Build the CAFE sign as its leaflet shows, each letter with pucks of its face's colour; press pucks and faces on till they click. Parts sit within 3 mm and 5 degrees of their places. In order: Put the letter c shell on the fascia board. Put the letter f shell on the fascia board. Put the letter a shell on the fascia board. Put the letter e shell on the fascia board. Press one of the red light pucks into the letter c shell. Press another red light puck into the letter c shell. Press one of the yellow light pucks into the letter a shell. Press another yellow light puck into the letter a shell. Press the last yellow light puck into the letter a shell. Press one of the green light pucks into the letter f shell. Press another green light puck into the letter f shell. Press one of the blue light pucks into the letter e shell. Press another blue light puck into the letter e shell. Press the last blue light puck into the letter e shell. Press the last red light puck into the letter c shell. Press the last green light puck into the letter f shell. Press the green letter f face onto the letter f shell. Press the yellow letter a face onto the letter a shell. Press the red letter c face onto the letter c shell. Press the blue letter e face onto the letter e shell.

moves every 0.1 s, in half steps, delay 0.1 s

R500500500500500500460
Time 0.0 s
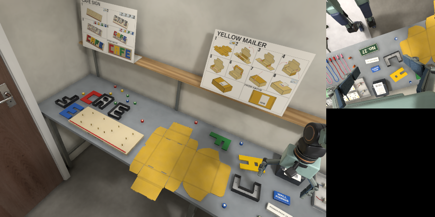C542 R619673347500600501417500555138e608560271

R500508504500494500460
R499522511500488500460
R497540519500476500460
R494554526500460500460
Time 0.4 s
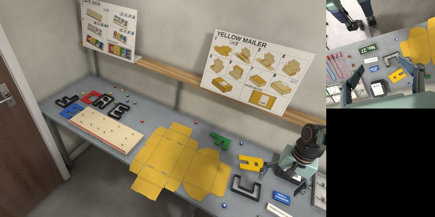C542 R618676349500600501413500550108e609560273

R494560530500448500460
R493564532500440500460
R494562530500436500473
R495558529502434501500
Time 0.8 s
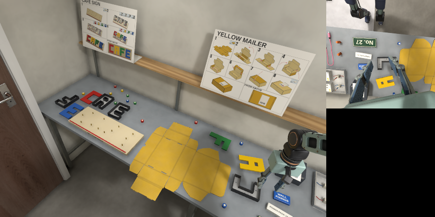C542 R617690355500600500401500511050e613566284

R496556530502434501500
R496556527502434501500
R495558529502434501500
R495558529501434498500
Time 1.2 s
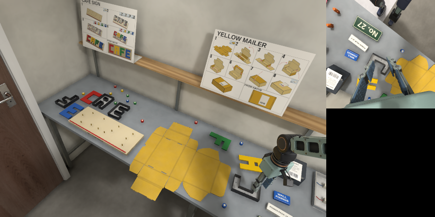C542 R616702362500600500408499461044e618573295

R494560530501434498500
R494564530500434500500
R496564531502440501500
R494562530502448501500
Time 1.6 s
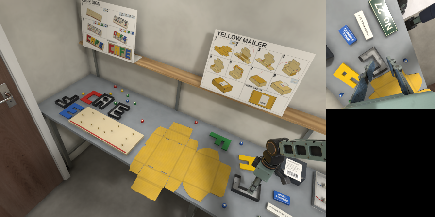C542 R615716368500600499437500422044e624584305

R496552522502462501500
R498538513502480501500
R500522504501492498500
R499510502501498498500
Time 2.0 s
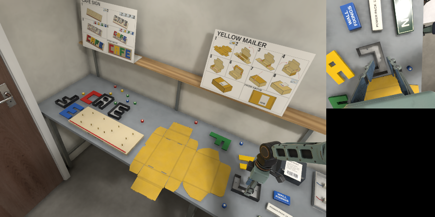C542 R614726372500600500458499409044e627593312

hold
hold
R500500500
R500510500
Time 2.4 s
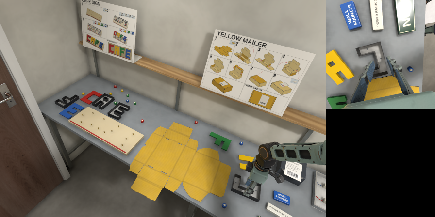C542 R614727373500600500458500409044e626594313

R501520498
R501524498
R500524500
R500520500
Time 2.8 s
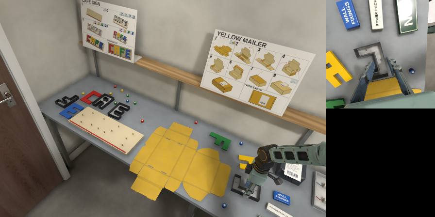C542 R614731372500600500458500409044e626596314

R500514500
R498508499
R500504500
hold
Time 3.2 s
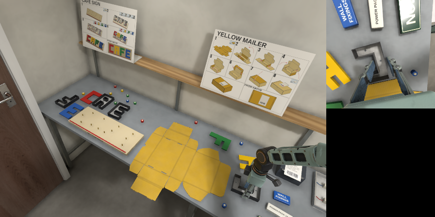C542 R614734372500600500458500409044e626598315

R500500500500500500475
hold
hold
hold
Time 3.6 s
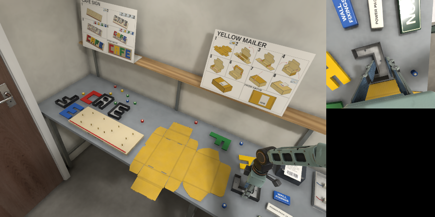C542 R614734372500600500458500409032e626598316

hold
hold
hold
hold
R500486500
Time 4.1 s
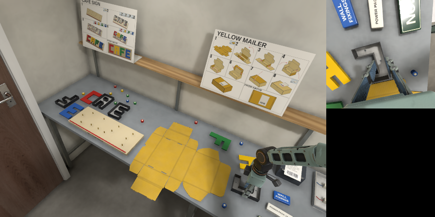C542 R614734372500600500458500409031e626598316

R500472500
R500454500
R500438500
R500428500
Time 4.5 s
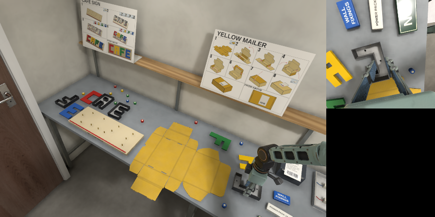C542 R614728372500600500458500409031e626595313

R500432500
R502444501499500502500
R500460500
R500480500
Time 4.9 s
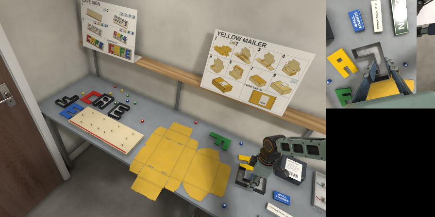C542 R614714372500600500458500409031e626587307

hold
hold
hold
R500498500
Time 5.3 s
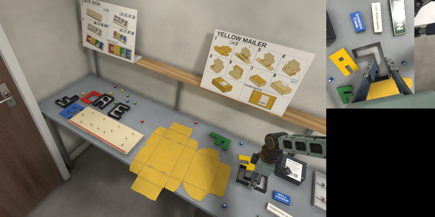C542 R614712372500600500458500409031e626586306

hold
B500502500
B500503500
B500505500
B500506500
B500507500
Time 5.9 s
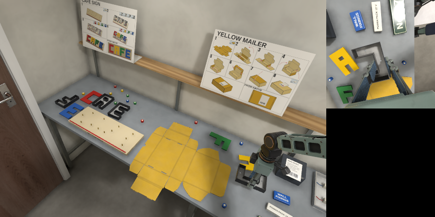C542 R613711373500600500458500409031e625586306

B500508500
B499509500
B499511501
B500512501
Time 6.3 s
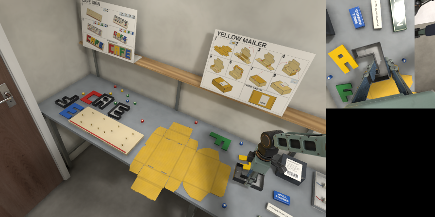C542 R610712375500600500458500409031e622586308

B500513500
B500514500
B499515500
B499517500
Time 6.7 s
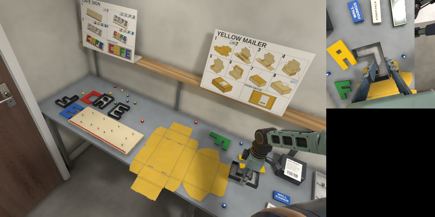C542 R605711378500600500458500409031e618586311

B500518500
B500519501
B499520501
B499521500
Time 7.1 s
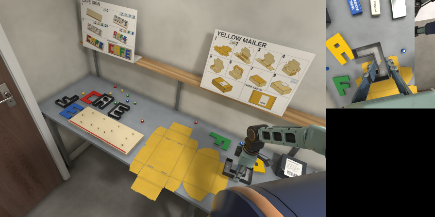C542 R598712382500600500459500409031e611586316

B500522500
B500523501
B499524501
B499526500
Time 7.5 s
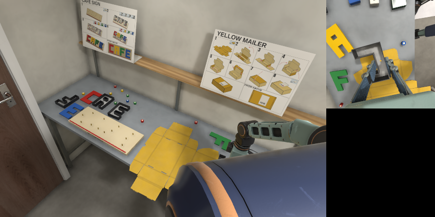C542 R590712387500600500459500409031e603586321

B499527500
B499527501
B499528501
B499529501
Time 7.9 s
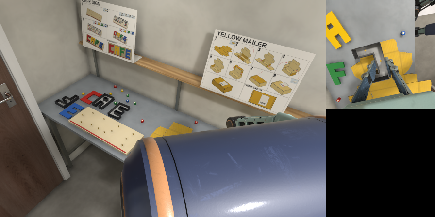C542 R580712393500600500459500409031e593586327

B499530501
B499531500
B500532500
B500533501
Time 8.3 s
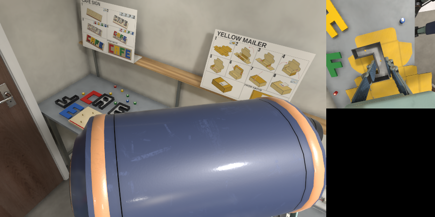C542 R568711400500600500459500409031e581586334

B499534501
B499534501
B499534501
B499536501
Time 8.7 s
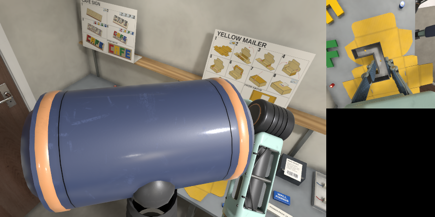C542 R556711408500600500459500409031e569586341

B499537500
B499536500
B499537501
B499538501
